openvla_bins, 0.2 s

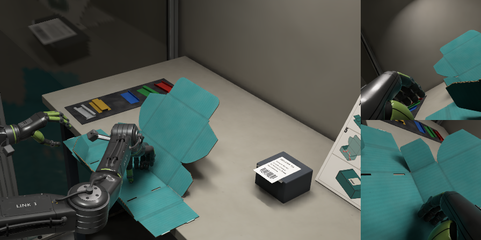R -137 155 1598, -1 86 51, 24 -50 83, 53, tips 15 13 124, 21 80 125, 4 81 126, -12 81 122, -28 83 109. L -373 46 1681, 69 36 62, -50 87 5, 50, tips 15 -14 124, 21 -79 125, 4 -79 125, -12 -80 122, -28 -82 109. Base. Camera 960, 1 -86 -50

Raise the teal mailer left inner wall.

128 128 128 128 128 128 136 128 128 128 128 128 128 128 128 128 128 128 128 128 128 128 126 146 141 139 130 103 131 128 128 128 128 128 128 128 128 128 128 128 128 128 128 128 128 128 128
